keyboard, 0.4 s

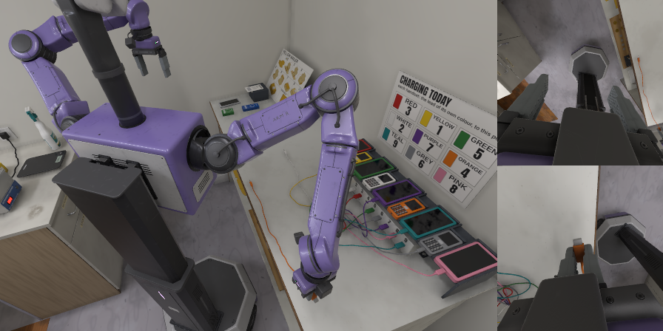R 107 703 255, 0 100 0, -89 0 -45, 15. L -384 341 927, 0 100 0, 95 0 -33, 94. Base. Camera 828, -6 67 74, 100 9 0

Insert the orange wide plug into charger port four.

R> d49 r9 w70 q17 x14
